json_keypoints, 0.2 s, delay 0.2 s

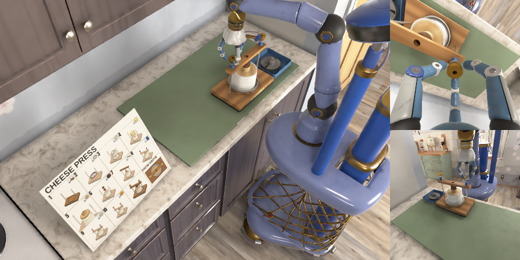R 436 104 264, 0 0 -100, 5 100 0, 38, tips 0 -27 147, 24 13 146, -23 14 147. Base. Camera -229 1039 1231, 43 -45 -78, -74 -68 -1
{"arm": {"points": [436.2, 103.9, 383.9, 434.1, 74.9, 264.0, 437.1, 132.8, 263.9], "thumb": [0.0, -27.1, 146.7], "index": [23.6, 13.2, 146.3], "middle": [-23.1, 13.6, 146.9]}, "base": [0.0, 0.0, 0.000]}

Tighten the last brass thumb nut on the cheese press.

{"arm": {"points": [435.4, 103.1, 384.4, 457.3, 87.2, 264.4, 413.7, 119.7, 264.4], "thumb": [0.0, -24.1, 146.7], "index": [21.6, 12.2, 146.3], "middle": [-20.1, 11.6, 146.9]}, "base": [0.0, 0.1, 0.000]}
